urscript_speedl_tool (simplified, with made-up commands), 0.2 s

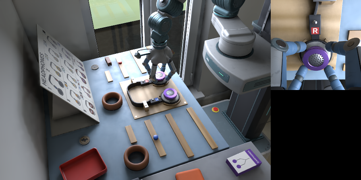R 69 733 842, 0 100 0, 47 0 88, 63, tips 0 -41 157, 41 0 157, 0 41 157, -41 0 158. Camera 768, -4 70 71, 100 5 0

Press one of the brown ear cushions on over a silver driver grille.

speedl(in_tool([0.000, 0.000, -0.060, 0.00, 0.00, 0.00]), a=5)
rq_move(154)
set_thumb([0.000, 0.000, 0.000])
set_index([0.000, 0.000, 0.000])
set_middle([0.000, 0.000, 0.000])
set_ring([0.000, 0.000, 0.000])
